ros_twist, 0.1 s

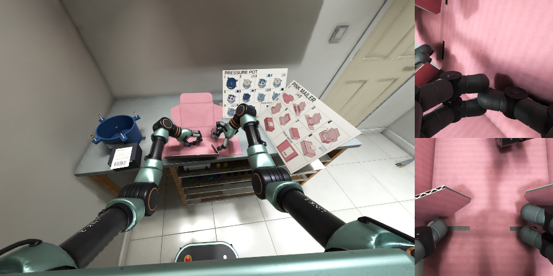R 615 -80 835, -3 53 -85, 100 5 0, 68, tips 0 -43 142, 12 42 143, -12 42 143. L 646 17 818, 19 -68 -71, -18 69 -70, 0, tips 0 4 127, 12 -4 130, -12 -4 130. Base. Head -3 48. Camera 128 -5 1422, 67 -3 -74, -5 -100 0

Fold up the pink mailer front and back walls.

right_twist: {linear: {x: -0.054, y: 0.084, z: 0.000}, angular: {x: 0.00, y: 0.00, z: 0.22}}
right_gripper: {position: 0.066}
right_thumb: {thumb_x: 0.000, thumb_y: 0.000, thumb_z: 0.000}
right_index: {index_x: 0.000, index_y: 0.000, index_z: 0.000}
right_middle: {middle_x: 0.000, middle_y: 0.000, middle_z: 0.000}
left_twist: {linear: {x: 0.000, y: 0.000, z: 0.000}, angular: {x: 0.00, y: 0.00, z: 0.00}}
left_gripper: {position: 0.000}
left_thumb: {thumb_x: 0.000, thumb_y: 0.000, thumb_z: 0.000}
left_index: {index_x: 0.000, index_y: 0.000, index_z: 0.000}
left_middle: {middle_x: 0.000, middle_y: 0.000, middle_z: 0.000}
cmd_vel: {linear: {x: 0.000, y: 0.000}, angular: {z: 0.00}}
head: {pan: 0.00, tilt: 0.00}
